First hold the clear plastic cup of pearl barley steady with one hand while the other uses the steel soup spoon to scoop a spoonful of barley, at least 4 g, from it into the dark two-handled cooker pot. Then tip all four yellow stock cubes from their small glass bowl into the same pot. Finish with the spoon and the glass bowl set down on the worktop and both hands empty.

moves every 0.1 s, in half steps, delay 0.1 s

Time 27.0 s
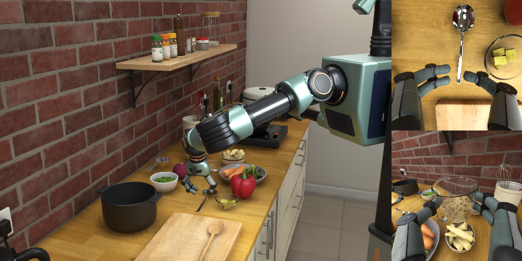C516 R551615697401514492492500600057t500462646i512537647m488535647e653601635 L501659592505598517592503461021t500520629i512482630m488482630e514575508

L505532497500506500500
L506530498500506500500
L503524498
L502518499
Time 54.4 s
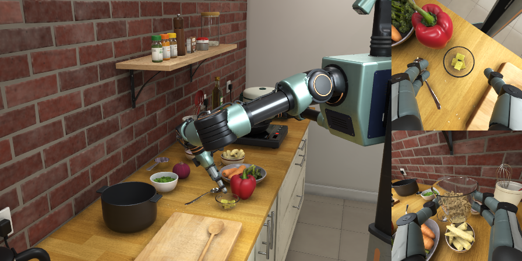C516 R551615696401514492492500600057t500462646i512537647m488535647e653602634 L519646588547588508517500402106t500562646i512439647m488439646e512571510

hold
L503498498
L508516497
L512540497
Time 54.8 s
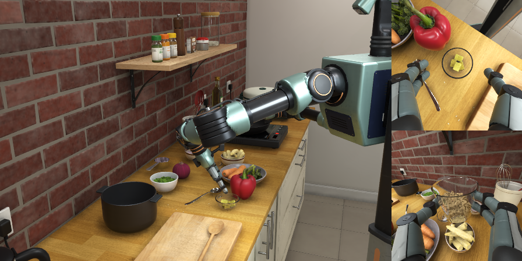C516 R551615697401514492492500600057t500462646i512537647m488535647e653602634 L520646588548587508517500401106t500562646i512439647m488439646e512570510

L518550498
L519548499
L517540501
L516532499
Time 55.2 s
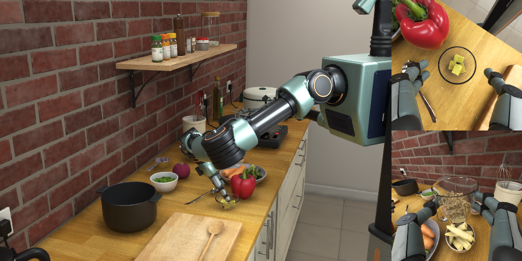C516 R551615696401514492492500600057t500462646i512537647m488535647e653602634 L522656588548587509517500401106t500562646i512439647m488439646e519586509

L514526500
L514524500
L512516499
hold
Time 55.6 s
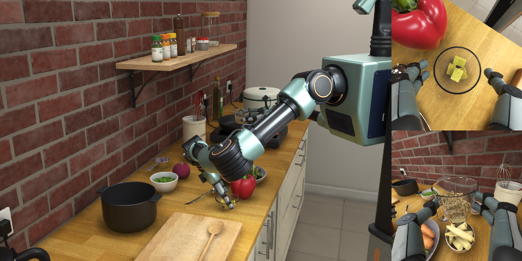C516 R551615696401514492492500600057t500462646i512537647m488535647e653602634 L525662589548587508517500401106t500562646i512439647m488439646e524595510

hold
Lt500496500i500502500m500503500
Lt500488500i500511500m500511500
Lt500488500i500512500m500512500
Li500512500m500512500
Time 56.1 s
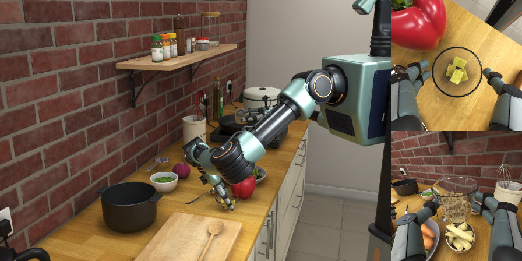C516 R551615696401514492492500600057t500462646i512537647m488535647e653602634 L526663589548587508517500401097t500557646i512443647m488443646e524596510

Lt500496500i500512495m500512494
Lt500507500i500508495m500508495
Lt500500501i500503501m500501502
Lt500489501i500503504m500501505
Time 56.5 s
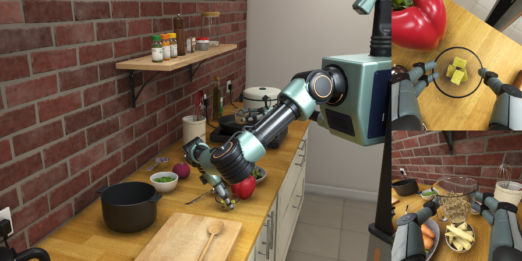C516 R551615696401514492492500600057t500462646i512537647m488535647e653602634 L525664589548587508517500401080t500554646i512455643m488458642e524596510

Lt500482500i500505503m500506503
Lt500487500i500508501
Lt500484499i500518497m500516495
hold
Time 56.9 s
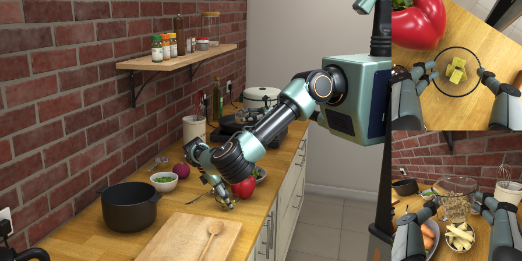C516 R551615696401514492492500600057t500462646i512537647m488535647e653602634 L526663589548587508517500401078t500549646i512452647m488456647e524596510

Lm500515496
Lt500484499i500515498m500513498
hold
L502496499
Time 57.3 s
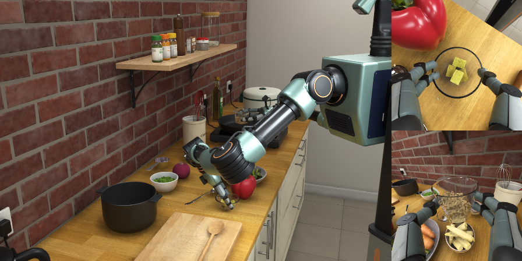C516 R551615697401514492492500600057t500462646i512537647m488535647e653602634 L525664589548587508517500401077t500550646i512454645m488458644e524596510

L499496498
hold
hold
hold
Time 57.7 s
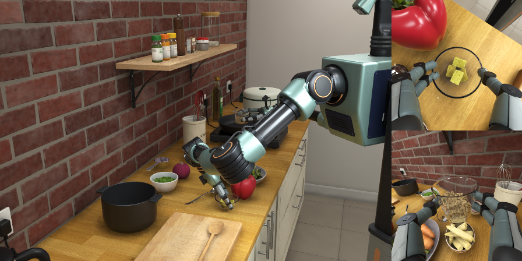C516 R551615697401514492492500600057t500462646i512537647m488535647e653602634 L525663589548587508517500401077t500550645i512454645m488458644e524596510

L503482498
L503464498
L502444499
L496432498
